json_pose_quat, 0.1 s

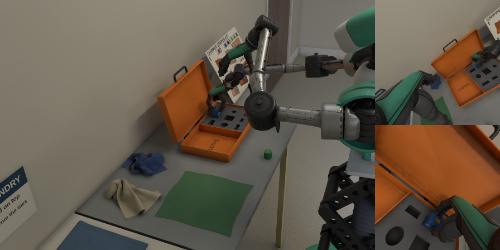R 688 -301 870, 0 1 -100, 100 3 0, 23, tips 15 28 124, 24 66 125, 6 66 126, -10 42 56, -22 42 51. L 495 -53 1184, 0 -1 -100, -100 0 0, 96, tips 15 12 123, 21 -106 124, 4 -106 125, -13 -107 122, -28 -104 102. Base. Camera 25 1323 1838, 39 -77 -51, -91 -42 -6
{"right": {"position": [0.688, -0.301, 0.870], "rotation": [0.004, -0.696, -0.718, -0.003], "gripper": 0.023, "thumb": [0.015, 0.028, 0.124], "index": [0.024, 0.066, 0.125], "middle": [0.006, 0.066, 0.126], "ring": [-0.010, 0.042, 0.056], "little": [-0.022, 0.042, 0.051]}, "left": {"position": [0.495, -0.053, 1.184], "rotation": [0.000, 0.708, -0.707, 0.004], "gripper": 0.096, "thumb": [0.015, 0.012, 0.123], "index": [0.021, -0.106, 0.124], "middle": [0.004, -0.106, 0.125], "ring": [-0.013, -0.107, 0.122], "little": [-0.028, -0.104, 0.102]}, "base": [0.000, 0.000, 0.000]}

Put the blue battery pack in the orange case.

{"right": {"position": [0.689, -0.301, 0.864], "gripper": 0.009, "thumb": [0.016, 0.042, 0.121], "index": [0.023, 0.060, 0.124], "middle": [0.006, 0.058, 0.123]}}
